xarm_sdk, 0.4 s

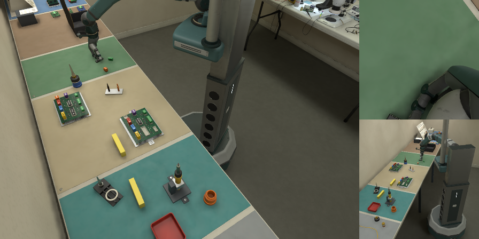R 628 254 0, -57 20 -80, 76 -26 -60, 22, tips 19 2 125, 19 37 111, 5 40 64. Base. Camera -426 1075 849, 33 -57 -75, -86 -51 1
arm.set_servo_cartesian([628.3, 254.0, -0.2, -143.1, -0.1, 70.9])
arm.set_gripper_position(192)
arm.move_thumb(18.8, 1.9, 124.7)
arm.move_index(19.2, 37.0, 111.2)
arm.move_middle(5.1, 40.2, 63.8)
base.move(0.0, 0.0, 0.0)

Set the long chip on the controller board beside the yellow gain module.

arm.set_servo_cartesian([628.6, 253.8, 9.4, -143.1, -0.1, 70.9])
arm.set_gripper_position(230)
arm.move_thumb(15.0, 13.9, 124.8)
arm.move_index(15.9, 66.3, 125.5)
arm.move_middle(6.1, 43.2, 74.7)
